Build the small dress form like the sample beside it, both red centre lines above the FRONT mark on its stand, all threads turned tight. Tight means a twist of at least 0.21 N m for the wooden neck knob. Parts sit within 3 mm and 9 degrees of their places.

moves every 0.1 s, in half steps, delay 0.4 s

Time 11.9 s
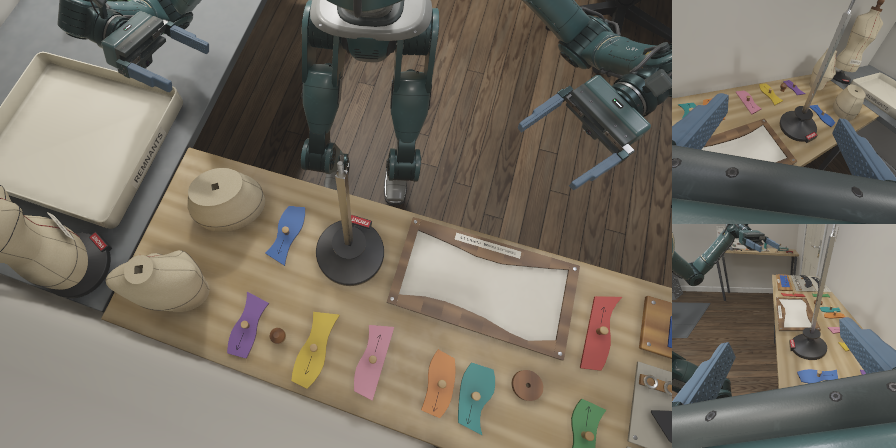C569 R425653382589518459465473411110e389694458 L570655333417524451449499586110e619690418

hold
L486504502501502498500
L466508505504504495500
L441514508506506489500
L422520511507506485500
L405524513507508485500
L402526513507508488500
L398528515507506488500e487492460
L398528515506506489500e478498453
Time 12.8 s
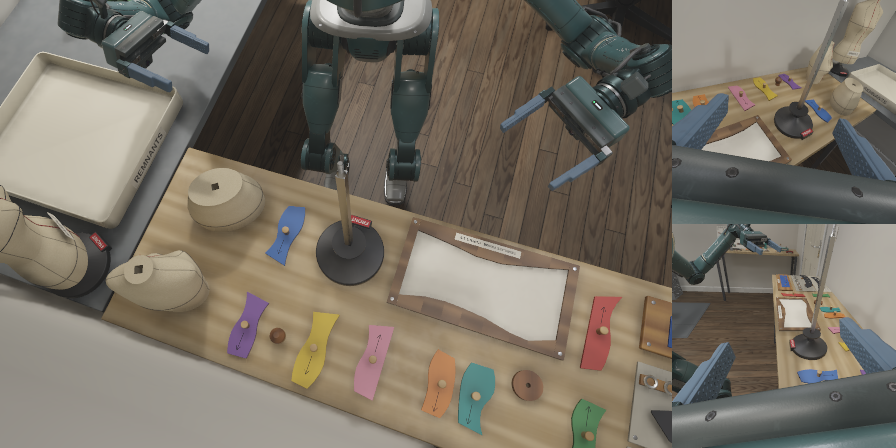C569 R425653382589518459465473411110e389694458 L561657334417531454452499588110e619689417

L398528513504506491500e469504449
L398528513504504491500e460510447
L399530514503504492500e449518448
L399530514502502494500e441524452
L399530514e431528458
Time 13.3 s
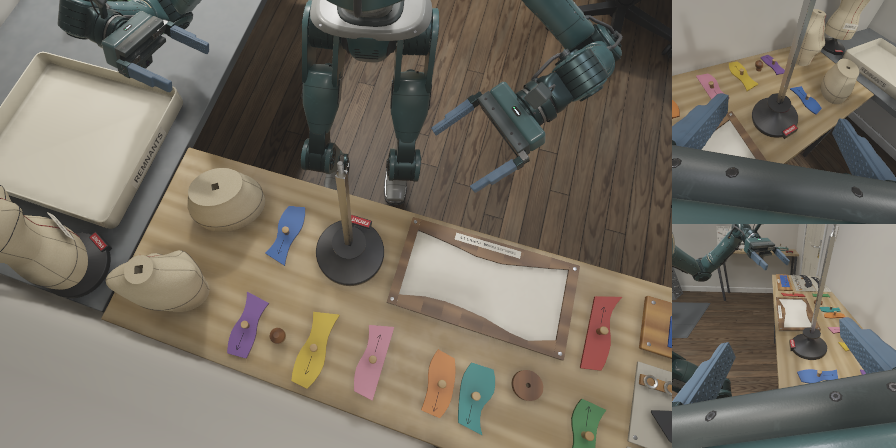C569 R425653382589518459465473411110e389694458 L534664338418543462457499590110e618686408

L399530514501500498500
L399532514501502498500
L400534512
L402536513
L402534513
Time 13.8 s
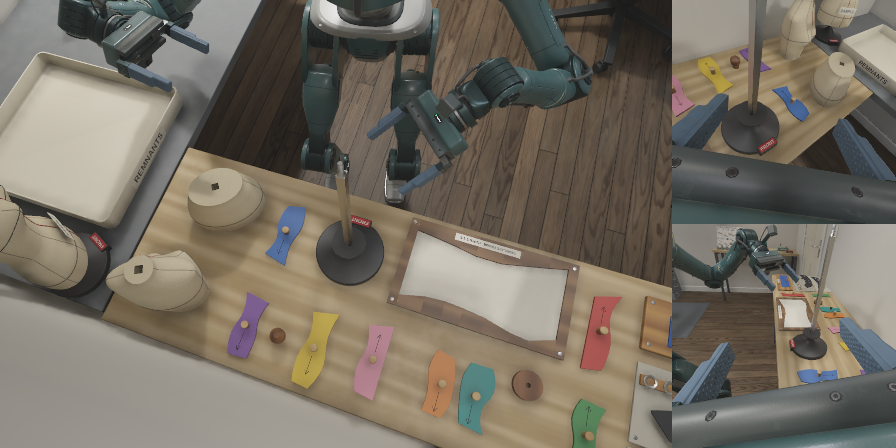C569 R425653382589518459465473411110e389694458 L507673342420548464459500591110e604690394

L399536514499502502500
L400536512499504502500
L403538512500506500500
L403538512499506502500
L403540512499508502500
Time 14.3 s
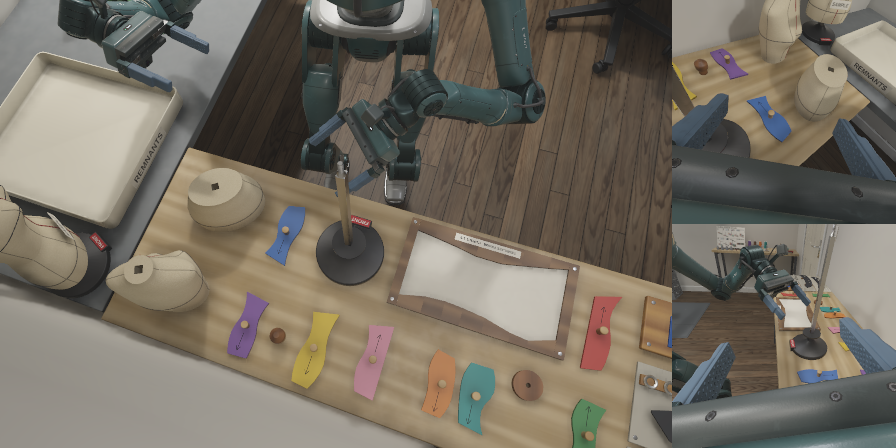C569 R425653382589518459465473411110e389694458 L480682345420549465460500592110e583698388

L405542513499508502500
L407540510499510502500
L412540511500510503500
L431532508500508503500
L452524506500506503500
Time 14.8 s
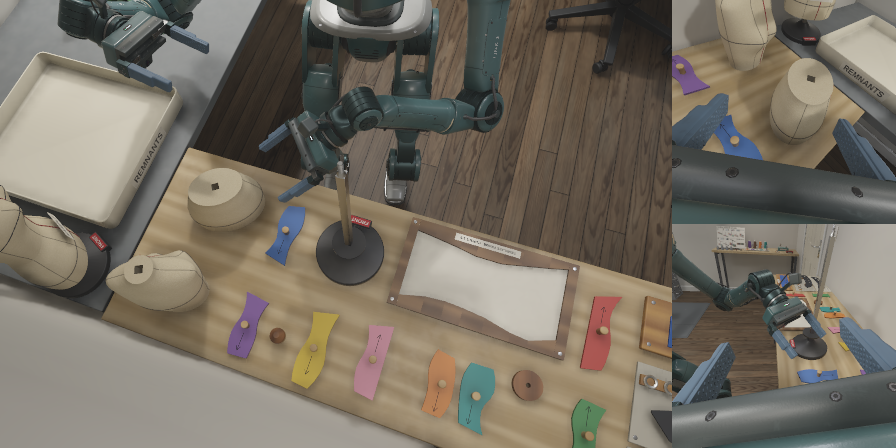C569 R425653382589518459465473411110e389694458 L453692349417548470466500594110e562702387

L474514501
L491506498500502500500
hold
hold
L498500499
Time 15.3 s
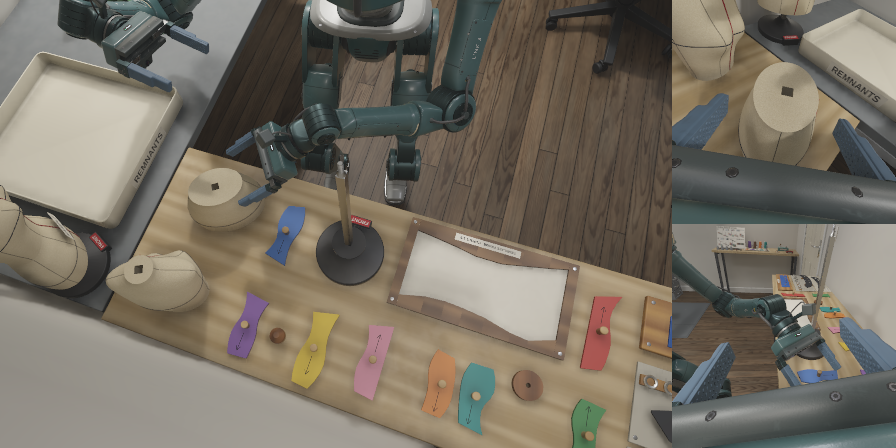C569 R425653382589518459465473411110e389694458 L435700351415546475472500596110e548701388

L482508497
L465516493
L457520490
L460520490
L464518491
L470516493
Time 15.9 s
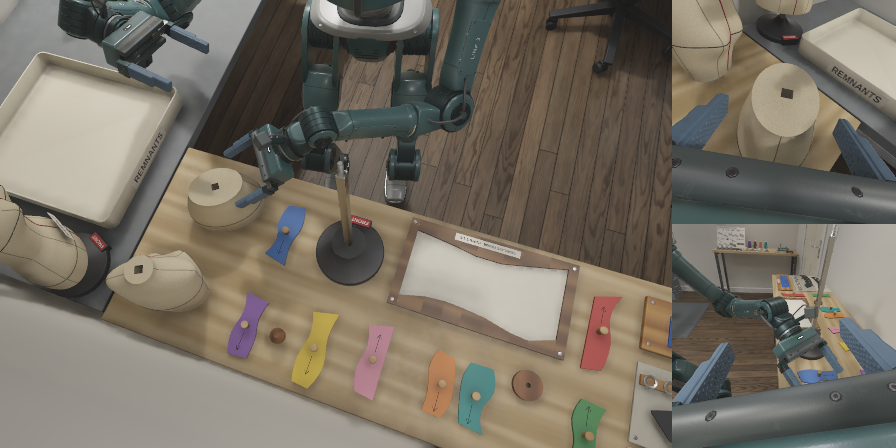C569 R425653382589518459465473411110e389694458 L432702351414546476473500596110e546700388

L482508497
hold
L500500500
L500502500500500500470
hold
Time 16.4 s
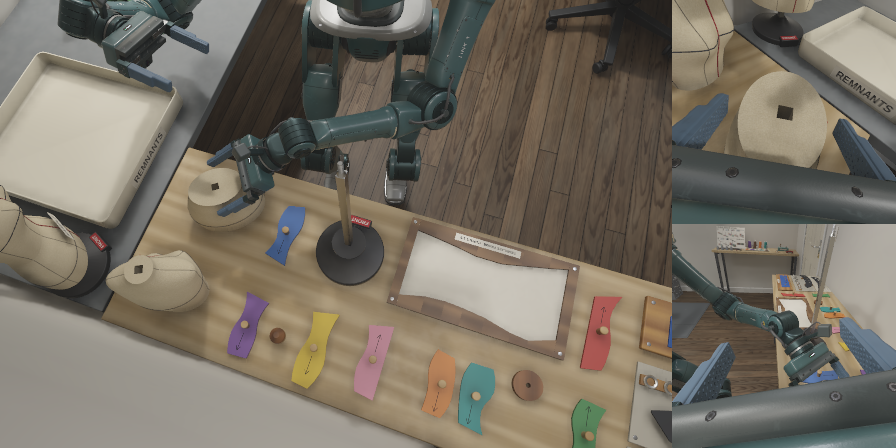C569 R425653382589518459465473411110e389694458 L422707348414546476473500596110e537697388

hold
hold
hold
hold
hold
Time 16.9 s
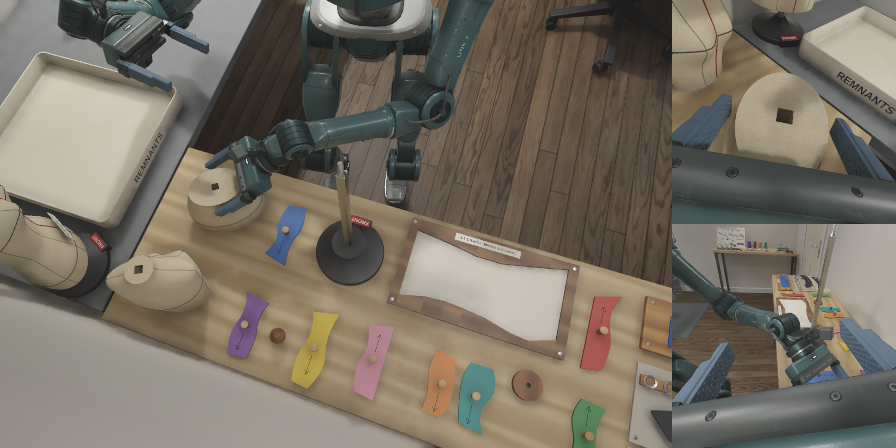C569 R425653382589518459465473411110e389694458 L421707348414546476473500596103e536697388

hold
L500476500
L502450501
L506416499500504503500
L514396495500508503500
L523390493499512502500e506462462
L532388491499516502500
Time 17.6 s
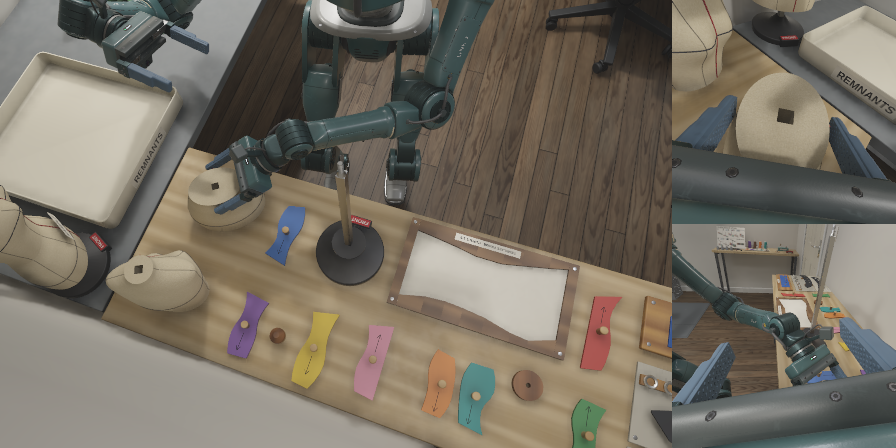C569 R425653382589518459465473411110e389694458 L421706348415546476473500596094e536697388

L536392492499518502500
L539390492499518502500
L539394492499518502500
L537392491499518502500
L537392491500518500500e502440471
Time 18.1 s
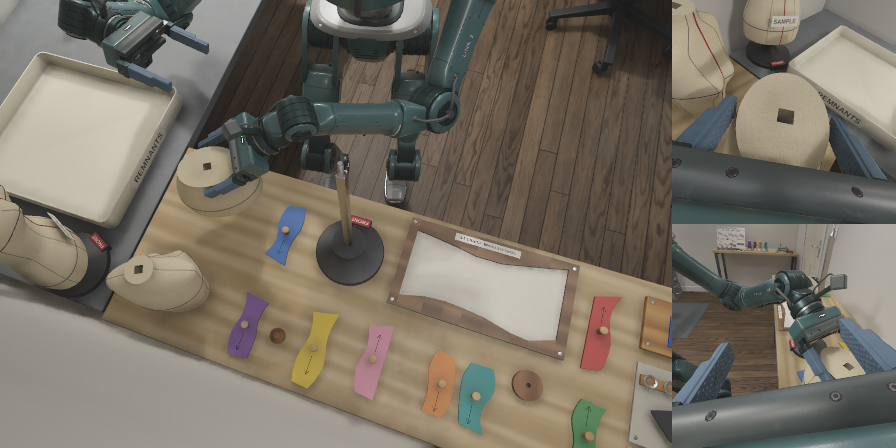C569 R425653382589518459465473411110e389694458 L425683347413546482480499598094e537688379

L539392492500520500500
L538394493499520502500
L539394492499518502500
L539394492500518503500
L539392492500518503500
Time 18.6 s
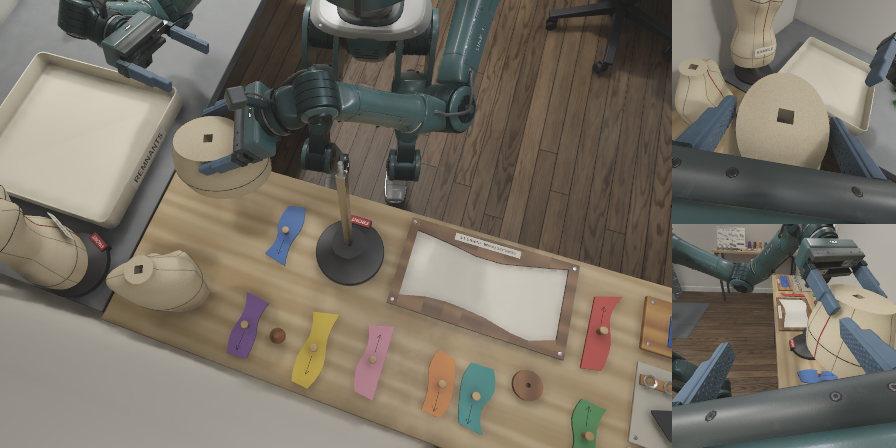C569 R425653382589518459465473411110e389694458 L437652344411546499499500600094e540672369

L539394492500518500500
L540394493500518500500e487406500
L538400493499518502500
L535406494499516502500
L526428495500512500500
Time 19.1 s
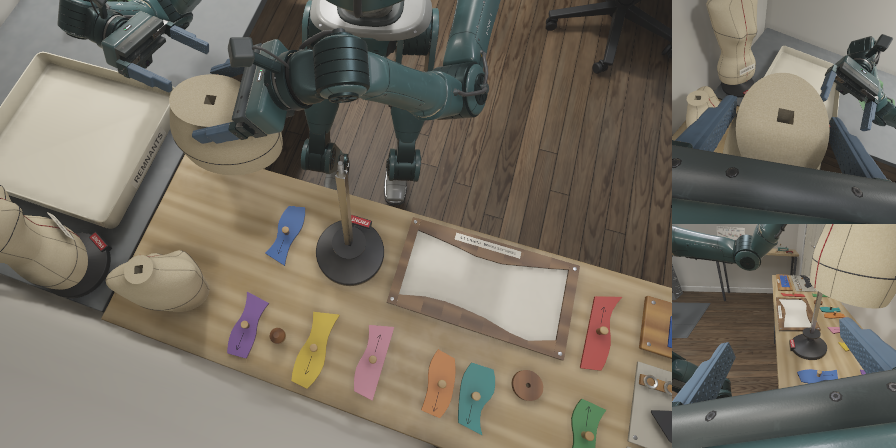C569 R425653382589518459465473411110e389694458 L446626342412545514515500599094e540651363

L517452498500508500500
L508476499
hold
hold
hold
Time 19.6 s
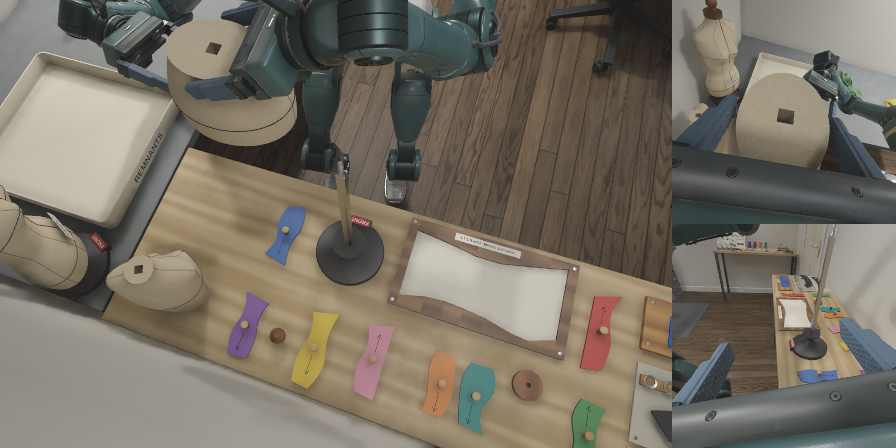C569 R425653382589518459465473411110e389694458 L456600340415546528531500595094e537626366

hold
B502504500
B504510500
B507517500
B510522500
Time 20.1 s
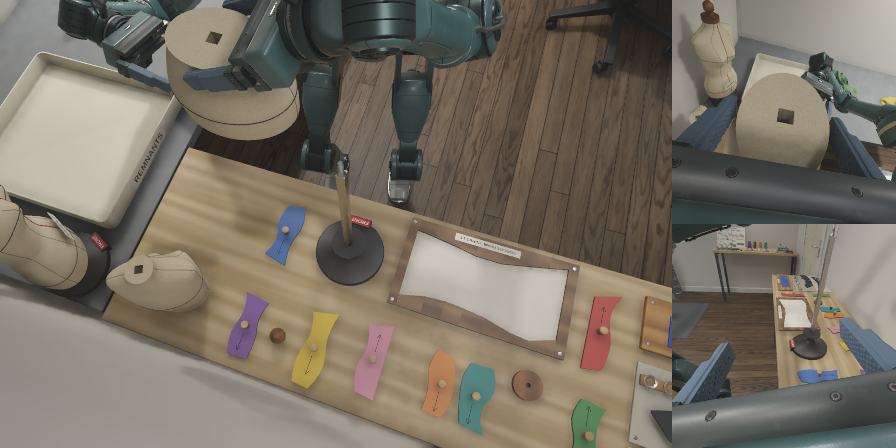C569 R425653382589518459465473411110e389694458 L458595340416546530533500594094e537622367

B512527500
B513531500
B514534500
L503498500 B515534500
B515533500
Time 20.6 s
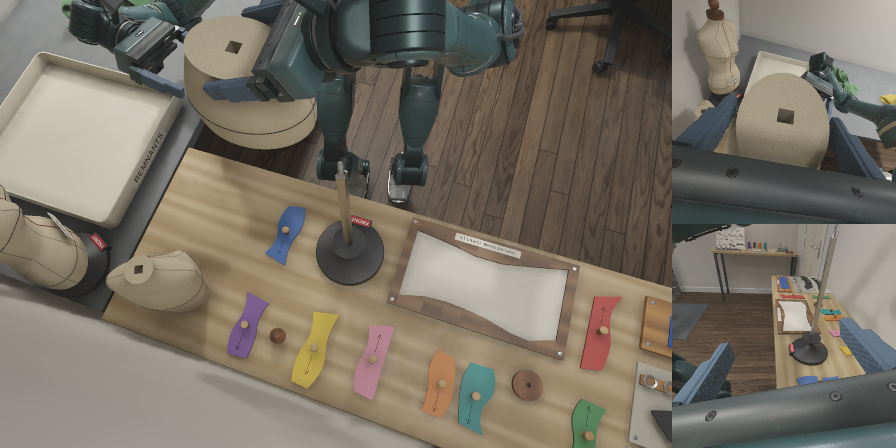C569 R432653377589518459465473411110e395694454 L465595336416546529533500594094e543622363

B513531500
B511527500
B509522500
B507517500
B504510500
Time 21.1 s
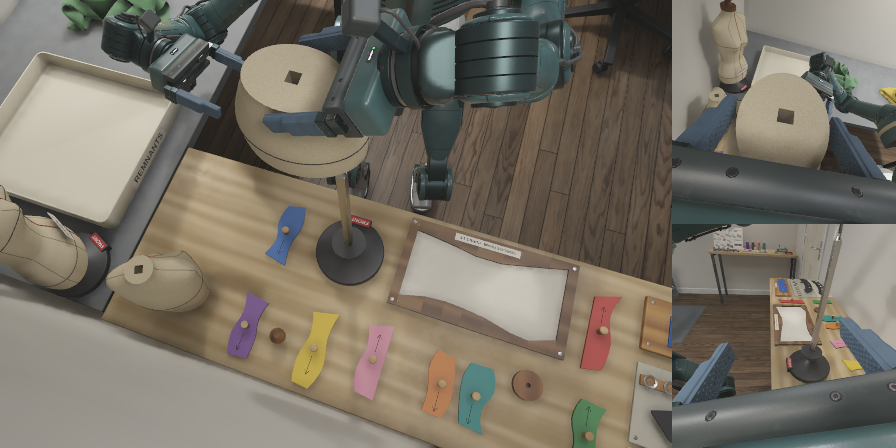C569 R449653367589518459465473411110e411694444 L482595325416546530533500594094e559622353

hold
hold
hold
hold
hold
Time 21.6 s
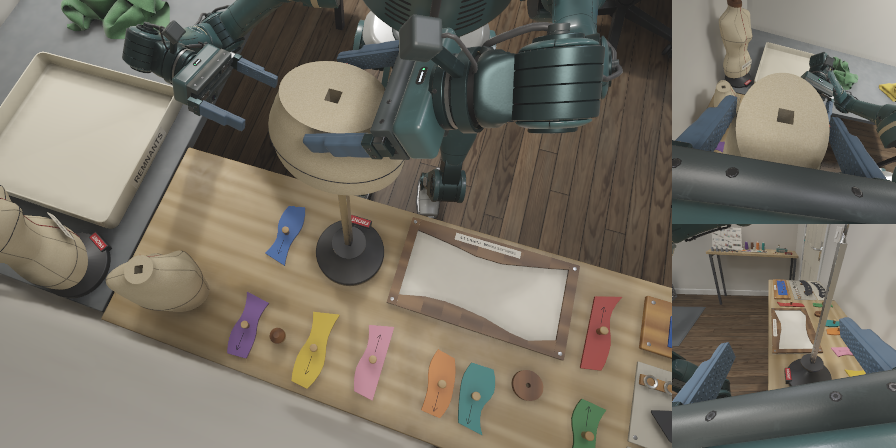C569 R458653362589518459465473411110e422694438 L491595320416546530533500594094e570622347

L502514497
L504530495
L505540494
L504538498
L502538501
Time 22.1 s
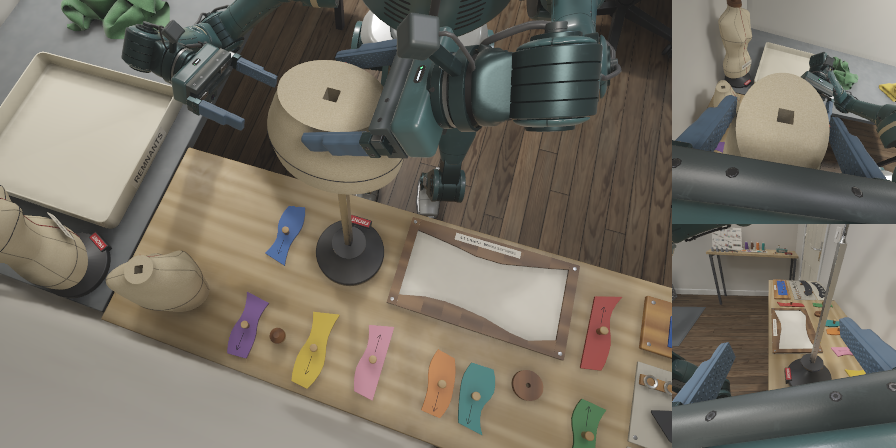C569 R457653362589518459465473411110e422694438 L490596320416546529533500594094e569622347

L500536500
L501528498
L501518498
L500512500
L499510502
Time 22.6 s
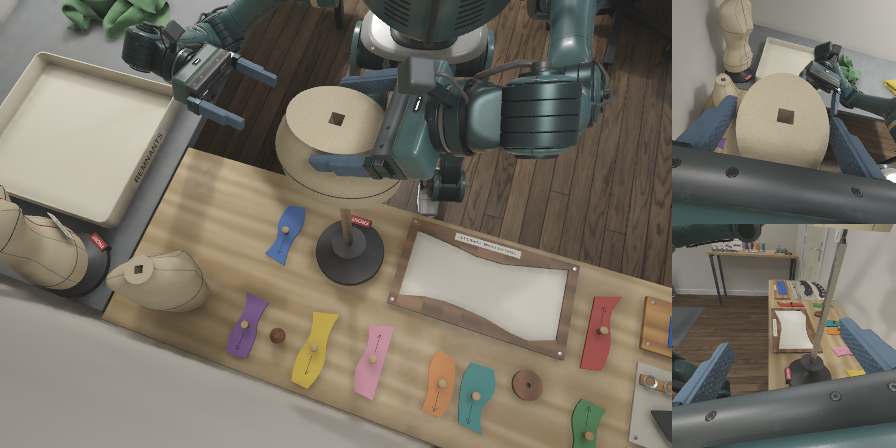C569 R457653362589518459465473411110e422694438 L491606319416546529533500594094e572632344

L500506500
hold
hold
L500500500
L500496500
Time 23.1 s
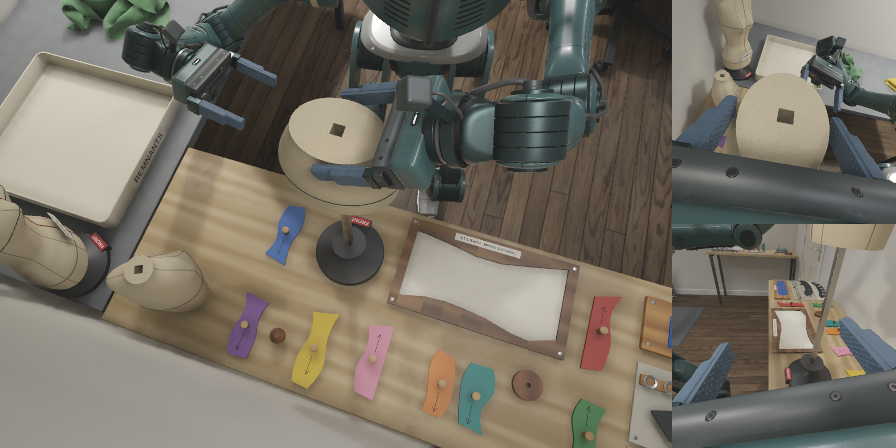C569 R457653362589518459465473411110e422694438 L491611319416545530533500594094e573638343

hold
L500498500
L502502501
L500504500
hold
L500504500
hold
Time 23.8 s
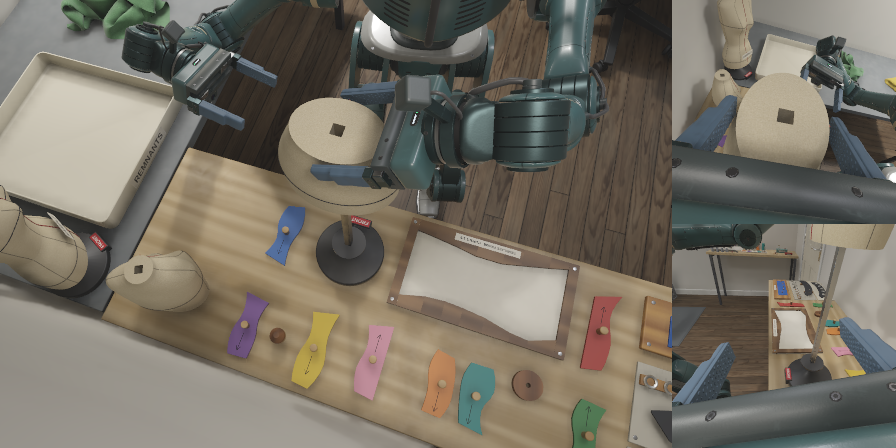C569 R457653362589518459465473411110e422694438 L491610319416546530533500594094e573637343

hold
L500500500
L500496500
L499496502
L499498502
L500502500
L500504500
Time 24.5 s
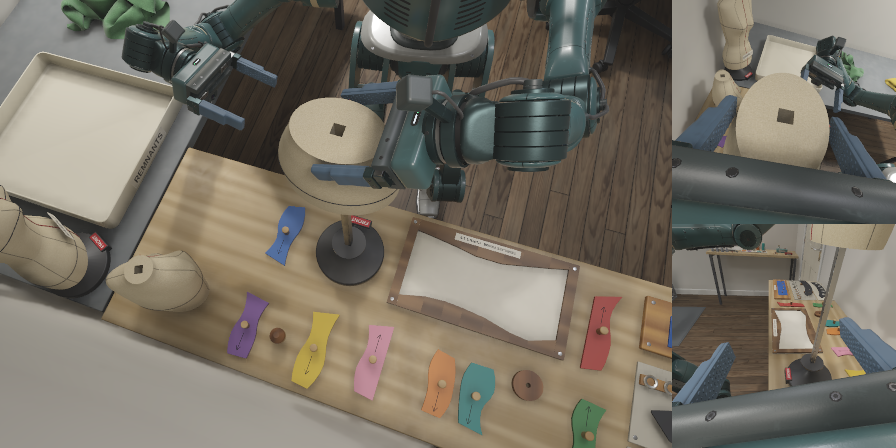C569 R457653362589518459465473411110e422694438 L491611319416546530533500594094e573638343

hold
hold
L500500500
L500496500
hold
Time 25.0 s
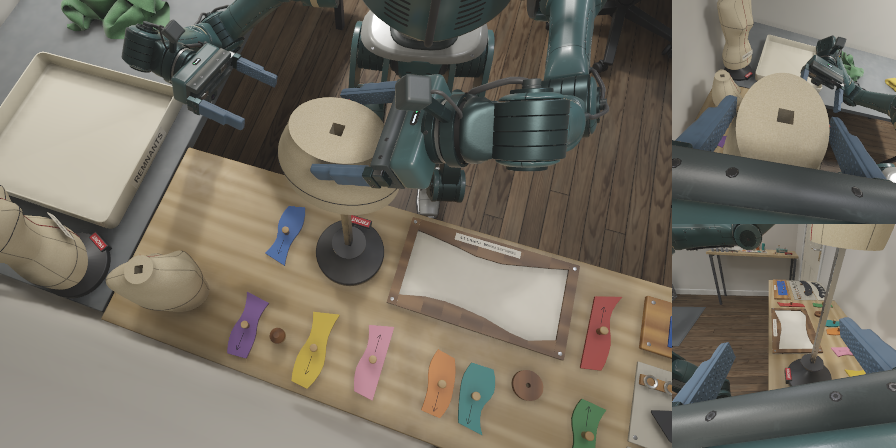C569 R457653362589518459465473411110e422694438 L491611319416546530533500594094e573638343

L500498503
L500502503
L500504500
hold
hold
hold
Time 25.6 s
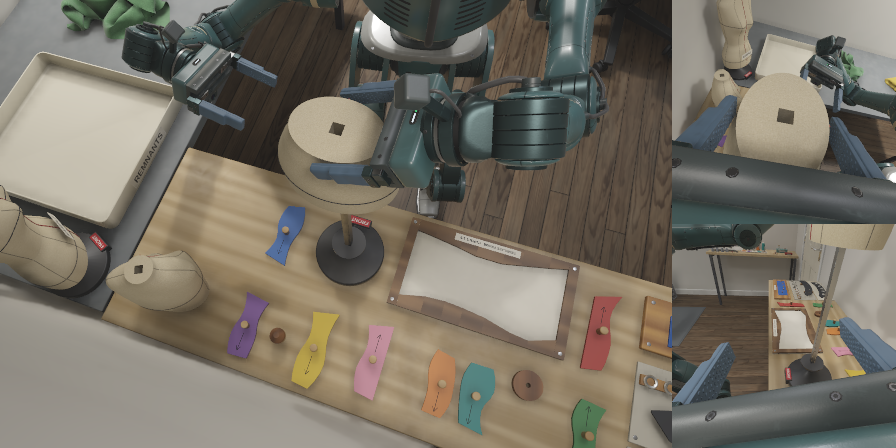C569 R457653362589518459465473411110e422694438 L491611320416546530533500594094e573637343

hold
L502518501
L502540501498498499500
L503566500
L501582498e510576503
L501592498
L501596498
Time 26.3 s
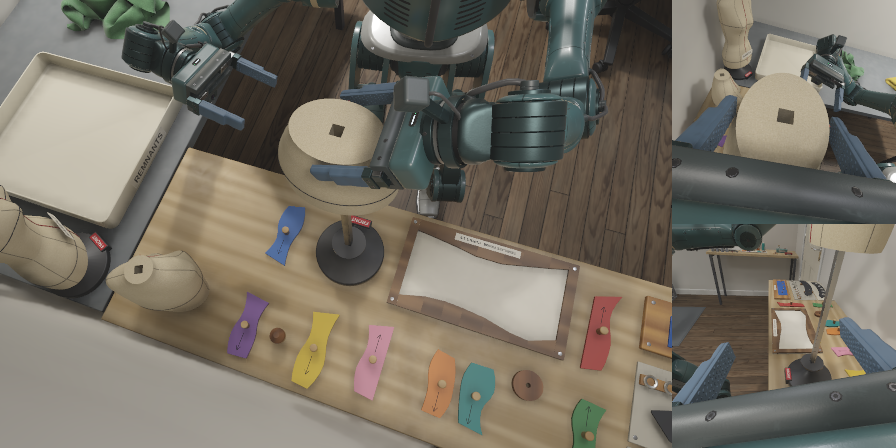C569 R457653362589518459465473411110e422694438 L491612320416546530533500594094e573639343

L503598500
L502600497
L502600497
L502602497
L504602495e512560524
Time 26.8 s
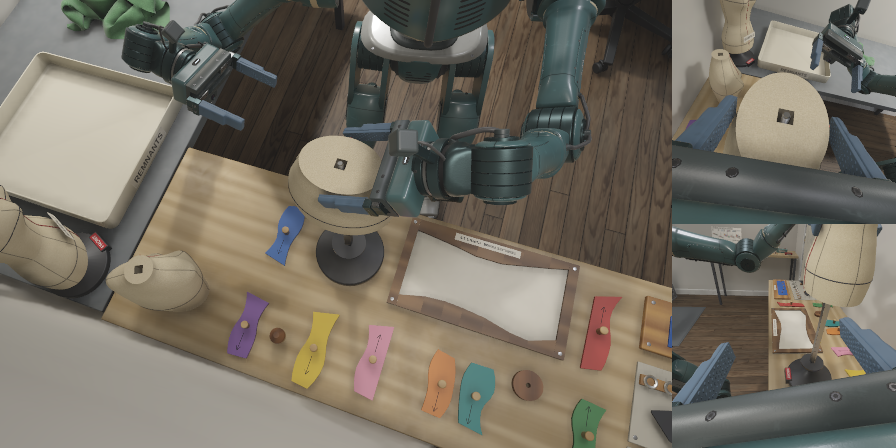C569 R457653362589518459465473411110e422694438 L490635320416546529533500595094e577658343

L504600495e509556527
L504600495
L504598495
L504586495
L504568495
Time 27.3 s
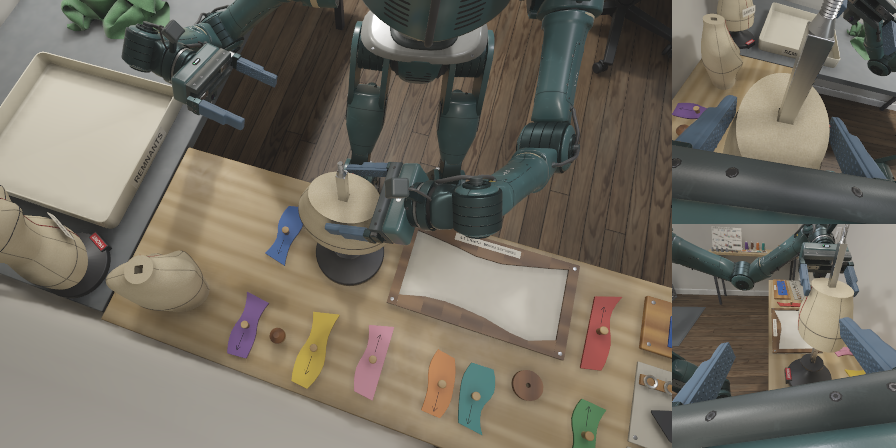C569 R457653362589518459465473411110e422694438 L491659320416546529533500594094e581676349

L504546495
L504528495
L504510495
hold
hold
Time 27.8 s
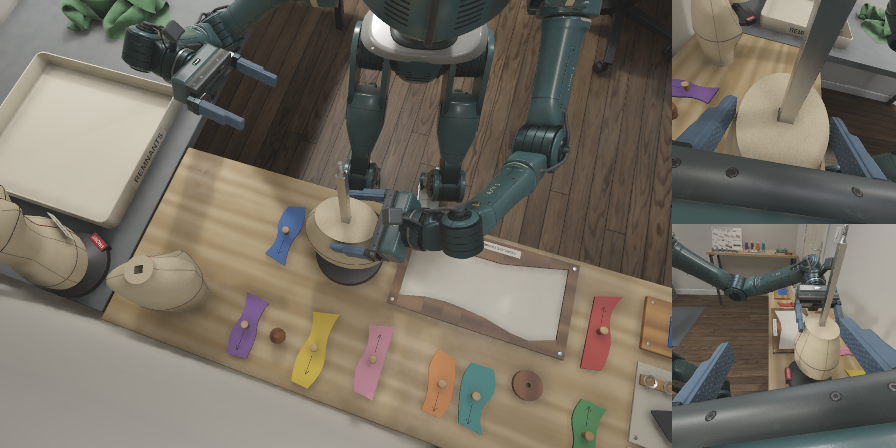C569 R457653362589518459465473411110e422694438 L491685320416546529533500594094e584687355

R483506482503506502470 L504502495498500499516
R462514464508514503500
R442522444512524504500
R429528431515530507500 L502496497
R420530424517534508500 L515490494
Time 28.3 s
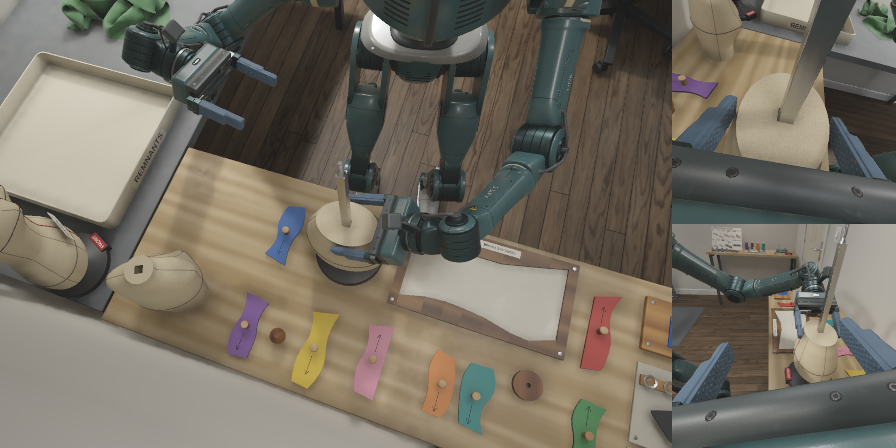C569 R457653362589518459464473411110e422694438 L491688320416546529533500594094e584688356

R417530421518534506500 L532484487
R417530421518534506500 L555472481
R414530422519536505500 L569464479500498500500e536494492
R415530423519536505500 L576472485500492497500
R415530423518538503500 L575488497501484496500
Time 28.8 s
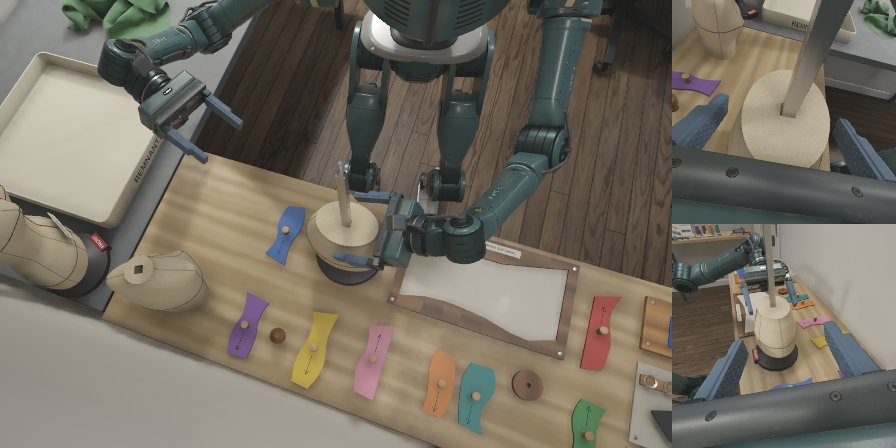C569 R439660345576529442445482419080e417688436 L493688318416547529533501594110e585688355

R417528427517536501500 L559512512499476494500
R417528427517536501500 L541534526498468493500
R419526431517534501500 L532544534499468492500
R427524437514532501500 L531544536502468491500
R445520450510526500500 L532542534502466491500e546540558
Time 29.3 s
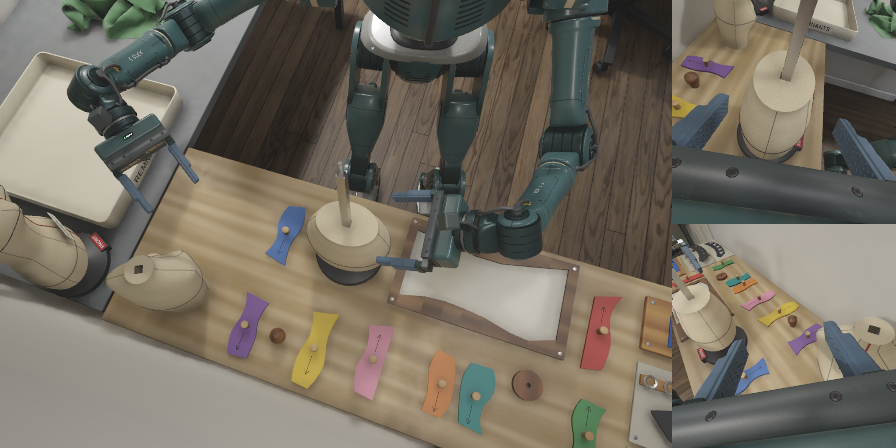C569 R417668324553543427422492438080e411677429 L512682315415548521524500597110e597689355

R464512468507518500500 L532542534499468492500e541536559
R482506484 L532540534500470493500
L527536531502474494500
R500500497500502500500 L520526523502480494500
L513518515501486496500
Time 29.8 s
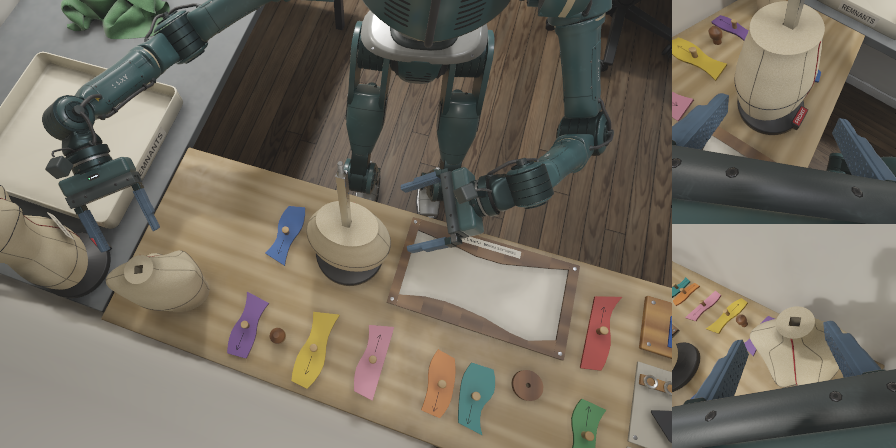C569 R399675309533553422408499461080e410672416 L521693324417555494493500600110e613700369

R500500500
hold
L500500500
hold
R502502497
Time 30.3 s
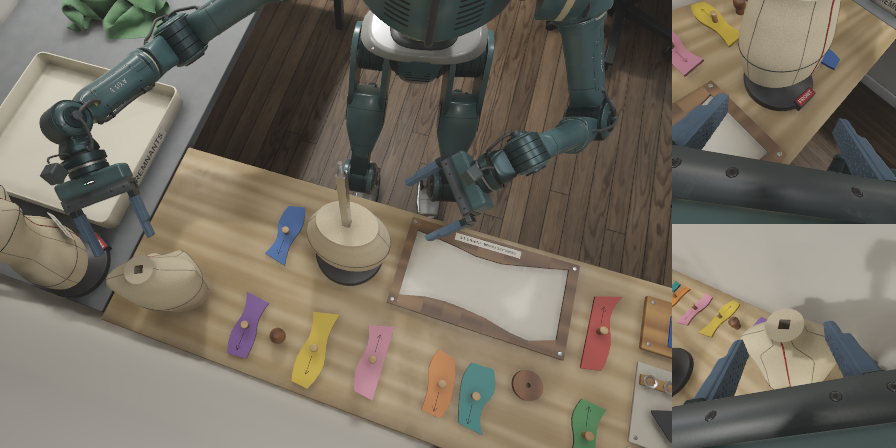C569 R397675307531554421407500463080e410671414 L526700331422559479475500597110e620706381

R508512483501500498500
R513522470
R515526461
R515526461
R514524465
R512520471
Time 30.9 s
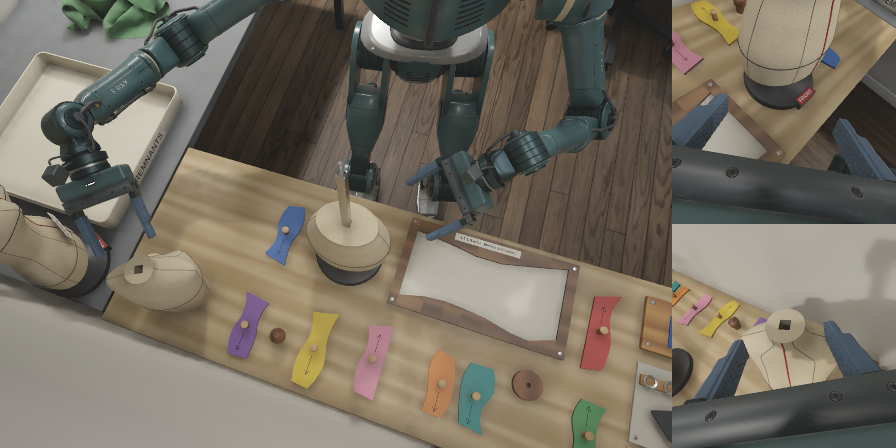C569 R398675307531554421407500463080e411671413 L526700331422559479474500597110e621706382

R508512483
R502504494
hold
R500500500500500500460
R500500500500500500460
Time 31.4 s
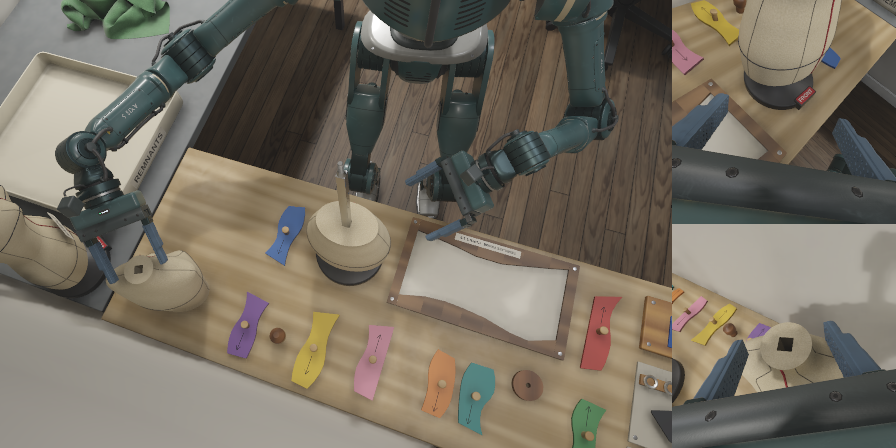C569 R402683296531554422407501463080e415673405 L526700331422559479474500597110e621706382

R500500500500500500464
hold
hold
hold
hold
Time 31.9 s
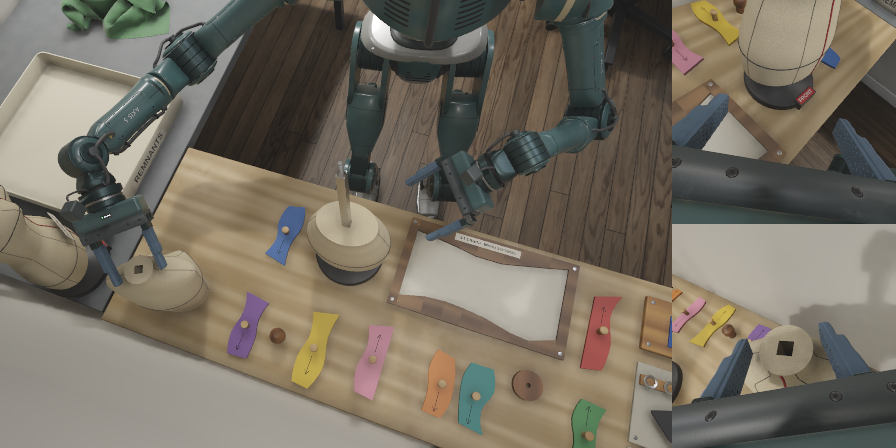C569 R402683296531554422407500463070e415673404 L526700331422559479474500597110e621706382

hold
R502478501
R503454502
R514422508498500499500
R529406517
R545402524498498499500e490482510
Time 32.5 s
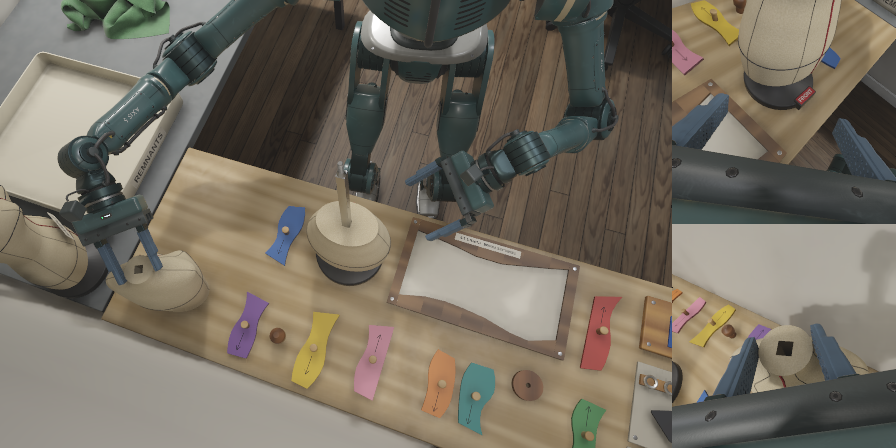C569 R402683296531554422407501463054e415673404 L526700331422559479474500597110e621706382

R555408530
R565414534
R566416535
R567418534497498500500
R566416532
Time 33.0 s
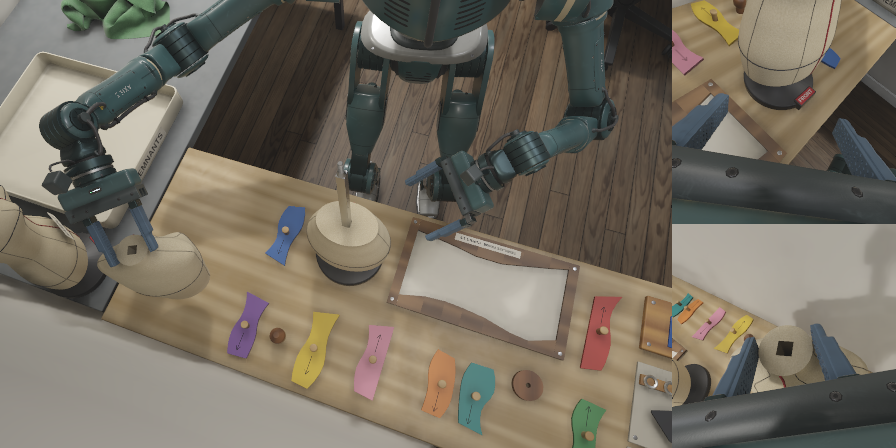C569 R409663300532554422407501463054e413668405 L526700331422559479474500597110e621706382

R564414531
R559412528
R556408525
R555406524
R550404520
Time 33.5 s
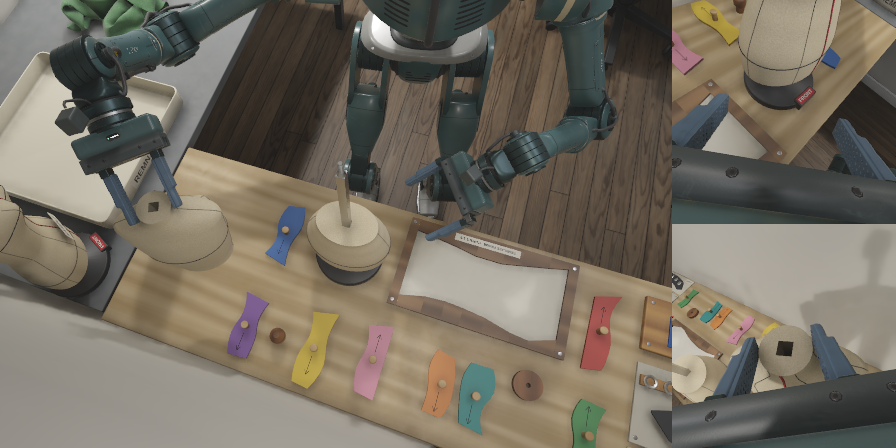C569 R427640308532554422407501462054e410662407 L526700331422559479474500597110e621706382

R548400519
R543400515
R542398514
R542396514
R543396513497502500500
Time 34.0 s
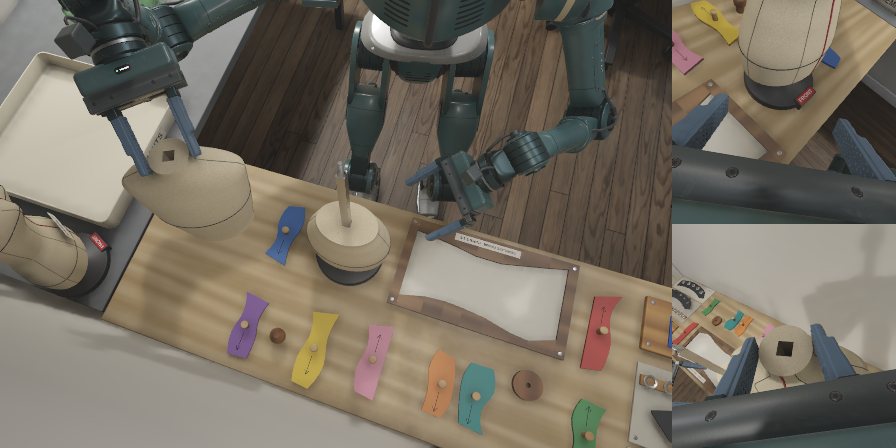C569 R441616315532554422407501462054e412651398 L526700331422559479474500597110e621706382

R550402510497506500500
R560410508498510499500e541416483
R573422503498516499500e542422487
R583438500497522500500e543426493
R594460496499528502500e550436490
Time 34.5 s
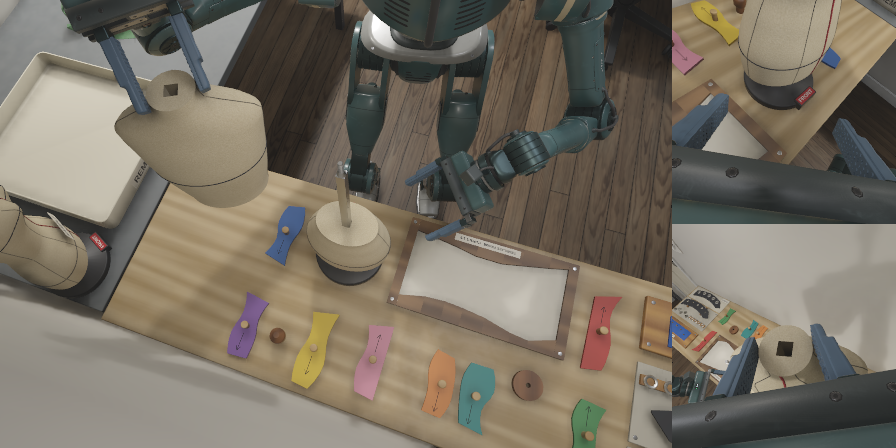C569 R453589318532554422407501463054e420631386 L526700331422559479474500597110e621706382

R595480494499532502500e553442490
R594498491500532500500e552450492
R584508491498530499500e549456495
R562512494498524499500e537466501
R541510496500516500500e527476501
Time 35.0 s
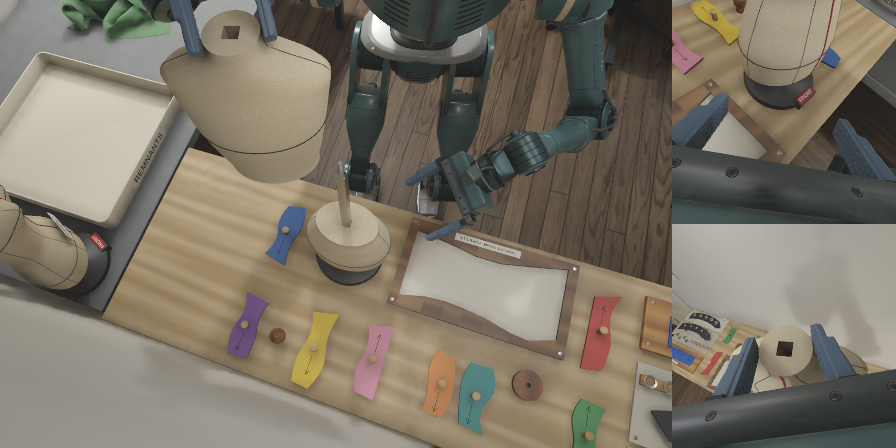C569 R472573318518554418402500479054e433610382 L526701331422559479474500597110e621706382

R518504499500508500500
hold
hold
hold
hold
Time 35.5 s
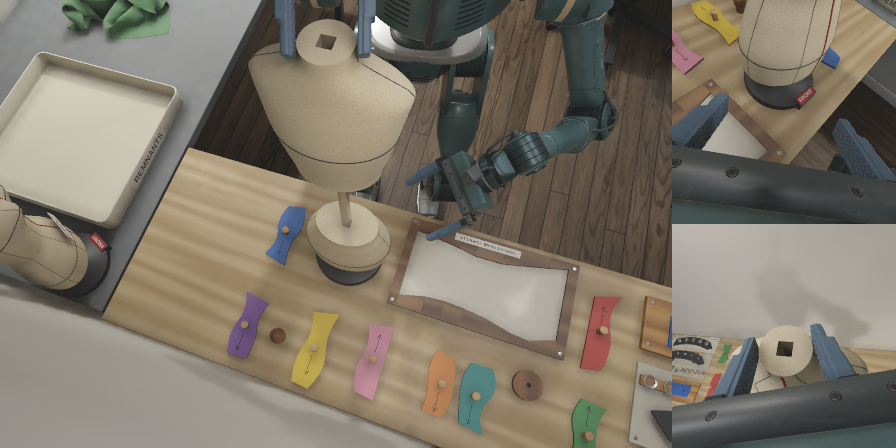C569 R492575316496554416400500504054e444599381 L527700331422559479474500597110e621706382

R500514507
R499528512e478510506
R500536510e473508512
R499536504e477508510
R500530503
R500520503
